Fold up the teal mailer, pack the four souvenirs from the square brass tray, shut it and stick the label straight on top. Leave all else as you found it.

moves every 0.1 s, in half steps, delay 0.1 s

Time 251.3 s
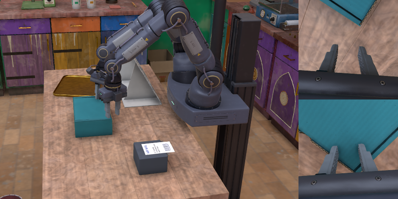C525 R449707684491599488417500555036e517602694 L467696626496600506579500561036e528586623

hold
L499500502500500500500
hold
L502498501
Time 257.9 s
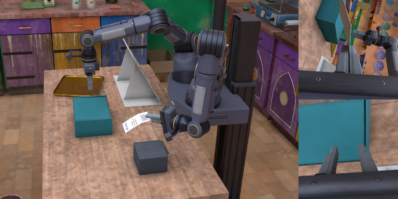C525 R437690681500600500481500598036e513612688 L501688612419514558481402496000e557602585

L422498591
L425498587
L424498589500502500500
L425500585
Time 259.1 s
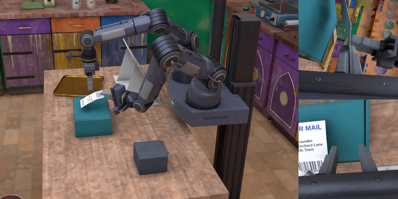C525 R437690681500600500481500598036e513612688 L451690665421514559480402496000e520614595

L498520499
hold
R503498503 L500500500
hold
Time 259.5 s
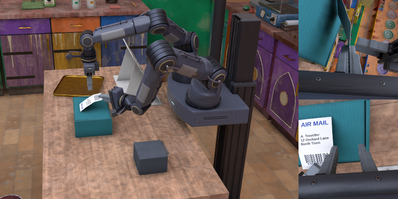C525 R437690681500600500481500598036e513612688 L450694665421514559481402497000e515618596

R500500500 L501500502
R496504484 L501506502
R490512468 L501512502
R484520452 L501518502
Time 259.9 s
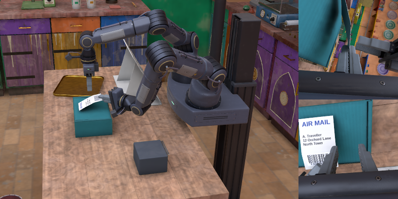C525 R436691678500600500481500598036e512612688 L450695665420514559481402497000e515619596

R481524441 L503522503
R481526439 L505522503
R484530446 L505520503
R489534464 L505516503
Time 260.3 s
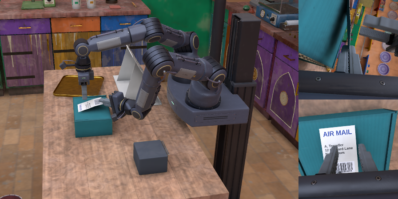C525 R432696666500600500481500598036e507621686 L450700666420514559481402497000e513623595

R496536482 L505512503
R499532498e493526494 L505506503500500500500
R502528501
R501522502
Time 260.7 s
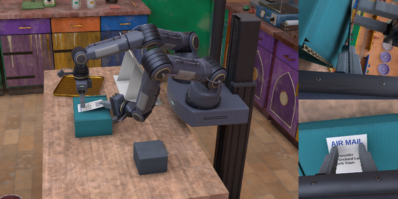C525 R431704662500600500481500598036e504628685 L451702666420514559481402496000e512626595

R501512502
R501508502
R501508502 L501498502500500500510
L501498502500500500508
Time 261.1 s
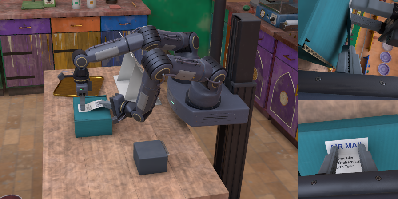C525 R431706662500600500481500598036e504629684 L451702666420514559481402496000e512626595

hold
hold
L501498502
L508496500
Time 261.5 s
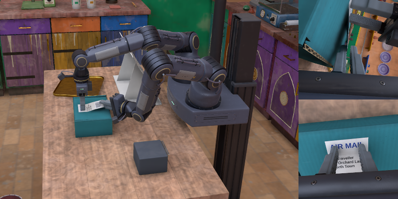C525 R431706662500600500481500598036e504630684 L451702666420514559480402496007e512626595

L519494499
L539492492
R501504502 L553486481500500500534
R503490503 L562470455
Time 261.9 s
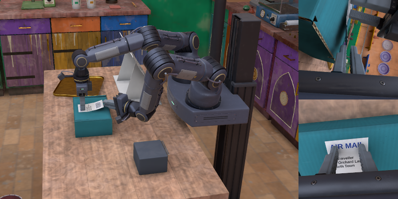C525 R431706662500600500481500598036e504630684 L457701664420514559480402496007e513625594

R509478505 L559456427
R535472507 L549448410
R560484514 L538448405
R553506512 L529454417
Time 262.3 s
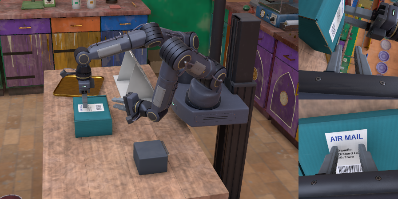C525 R433703662500600500481500598036e507626684 L467693651420514559480402496022e528613589

R527524507e519506484 L521466437
R507526504 L509480465
R501514502
R503490503
